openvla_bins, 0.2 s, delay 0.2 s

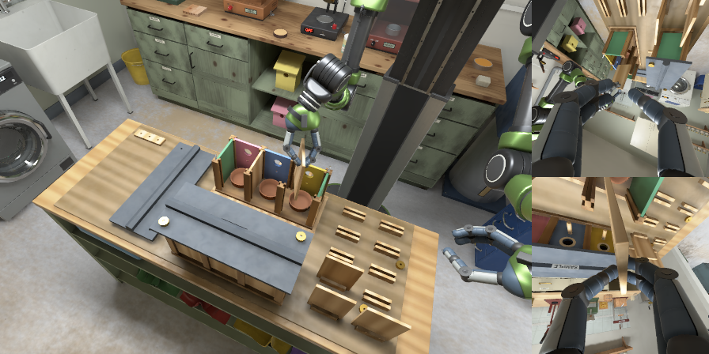R 100 -45 810, 3 93 36, 100 -2 -4, 3, tips 0 -10 145, 12 10 146, -12 10 146. L 369 133 568, -48 -18 86, -69 67 -25, 21, tips 0 20 146, 12 -18 146, -12 -19 146. Base. Camera 936, 4 -62 -78

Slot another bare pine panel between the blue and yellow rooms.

123 114 137 127 142 145 0 128 128 128 128 128 128 128 128 128 128 128 128 128 128 128 43 128 128 128 128 128 128 128 128 128 128 128 128
